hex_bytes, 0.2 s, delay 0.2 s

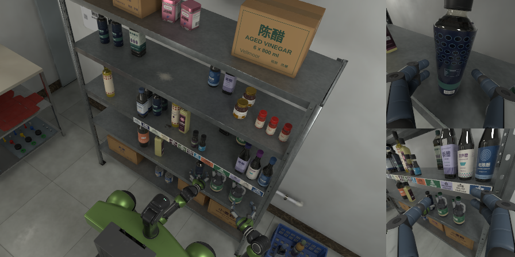R 383 1465 788, 4 9 99, 100 -1 -4, 76, tips 0 -47 145, 12 46 147, -12 46 147. L 180 1755 1173, 5 26 96, 100 0 -6, 81, tips 0 50 145, 12 -49 146, -12 -48 146. Base. Camera 2442, 6 74 67, 100 -8 0

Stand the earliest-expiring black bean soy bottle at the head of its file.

80080080080080080065380080080080080080080080080080A7FC81C8008008005A2800800800800800800800800800800800800
